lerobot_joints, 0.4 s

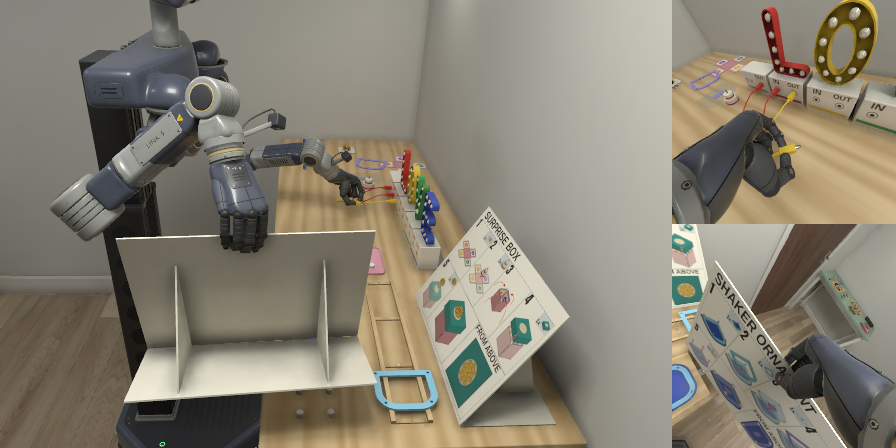R joints 107 83 -50 103 65 -110 42, 266 -568 1221, -5 9 -99, 46 -88 -11, 0, tips 18 47 122, 20 59 125, 1 53 124, -12 49 119, -28 54 110. L joints 49 21 -69 98 -8 -73 84, 536 189 916, 30 -31 -90, -64 -76 5, 1, tips 18 -35 106, 20 -57 108, 7 -45 63, -10 -43 56, -22 -42 51. Torso joints 672. Base. Camera 346 -1327 1667, 7 88 -47, 100 -6 4
{"right_j1.pos": 106.7, "right_j2.pos": 83.3, "right_j3.pos": -49.6, "right_j4.pos": 102.7, "right_j5.pos": 64.7, "right_j6.pos": -110.3, "right_j7.pos": 42.3, "right_grip.pos": 0, "right_thumb_x.pos": 17.5, "right_thumb_y.pos": 46.5, "right_thumb_z.pos": 122.2, "right_index_x.pos": 19.9, "right_index_y.pos": 59.1, "right_index_z.pos": 125.5, "right_middle_x.pos": 1.4, "right_middle_y.pos": 52.7, "right_middle_z.pos": 124.1, "right_ring_x.pos": -11.9, "right_ring_y.pos": 48.5, "right_ring_z.pos": 119.2, "right_little_x.pos": -28.0, "right_little_y.pos": 53.7, "right_little_z.pos": 109.6, "left_j1.pos": 49.4, "left_j2.pos": 20.7, "left_j3.pos": -69.5, "left_j4.pos": 97.7, "left_j5.pos": -8.1, "left_j6.pos": -73.3, "left_j7.pos": 83.6, "left_grip.pos": 1, "left_thumb_x.pos": 18.2, "left_thumb_y.pos": -34.5, "left_thumb_z.pos": 105.9, "left_index_x.pos": 19.6, "left_index_y.pos": -57.0, "left_index_z.pos": 108.1, "left_middle_x.pos": 6.6, "left_middle_y.pos": -44.9, "left_middle_z.pos": 62.5, "left_ring_x.pos": -10.4, "left_ring_y.pos": -42.8, "left_ring_z.pos": 55.9, "left_little_x.pos": -22.0, "left_little_y.pos": -42.1, "left_little_z.pos": 50.7, "t1.pos": 672.2, "forward.pos": 0.0, "left.pos": 0.0, "turn_left.pos": 0.0}

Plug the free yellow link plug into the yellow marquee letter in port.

{"right_j1.pos": 106.7, "right_j2.pos": 83.4, "right_j3.pos": -49.4, "right_j4.pos": 102.6, "right_j5.pos": 64.8, "right_j6.pos": -110.4, "right_j7.pos": 42.3, "right_grip.pos": 0, "right_thumb_x.pos": 11.2, "right_thumb_y.pos": 75.9, "right_thumb_z.pos": 104.0, "right_index_x.pos": 19.2, "right_index_y.pos": 31.3, "right_index_z.pos": 111.5, "right_middle_x.pos": 4.5, "right_middle_y.pos": 41.6, "right_middle_z.pos": 117.7, "right_ring_x.pos": -11.4, "right_ring_y.pos": 46.2, "right_ring_z.pos": 118.1, "right_little_x.pos": -27.5, "right_little_y.pos": 53.2, "right_little_z.pos": 109.6, "left_j1.pos": 23.1, "left_j2.pos": 32.5, "left_j3.pos": -56.9, "left_j4.pos": 80.6, "left_j5.pos": -13.7, "left_j6.pos": -90.2, "left_j7.pos": 117.6, "left_grip.pos": 0, "left_thumb_x.pos": 20.1, "left_thumb_y.pos": -49.5, "left_thumb_z.pos": 97.8, "left_index_x.pos": 21.4, "left_index_y.pos": -42.1, "left_index_z.pos": 98.0, "left_middle_x.pos": 6.6, "left_middle_y.pos": -45.0, "left_middle_z.pos": 62.5, "left_ring_x.pos": -10.7, "left_ring_y.pos": -43.1, "left_ring_z.pos": 55.7, "left_little_x.pos": -21.3, "left_little_y.pos": -41.3, "left_little_z.pos": 51.0, "t1.pos": 672.0, "forward.pos": 0.0, "left.pos": 0.0, "turn_left.pos": 0.0}
